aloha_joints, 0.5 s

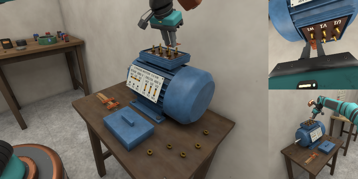R joints 16 9 81 14 65 -31, 829 -173 337, 46 9 -89, -20 98 0, 21. Base. Camera 415 -633 489, 41 75 -52, 88 -48 -1
[0.283, 0.165, 1.417, 0.241, 1.133, -0.537, 0.19, 0.000, 0.000, 0.000]

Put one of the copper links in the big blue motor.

[0.283, 0.162, 1.447, 0.243, 1.106, -0.545, 0.00, 0.000, 0.000, 0.000]
